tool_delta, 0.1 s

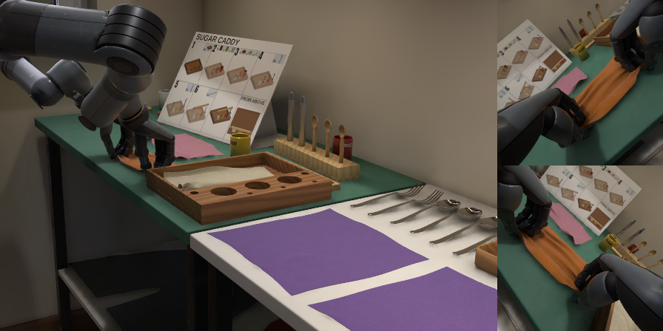R -211 446 1440, -2 100 -2, 68 3 74, 5, tips 17 40 124, 25 67 125, 6 55 125, -13 49 122. L -315 447 1583, -1 100 -1, -89 -1 -45, 6, tips 17 -38 124, 25 -67 125, 6 -55 125, -13 -53 121. Base. Camera 1264, 0 29 96, 100 -2 0

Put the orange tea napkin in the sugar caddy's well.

R500497504501500500495t501508498i499496499m500495500r500502499 L499503503499499500494t500495500i500501500m500506500r501505500 B500500500
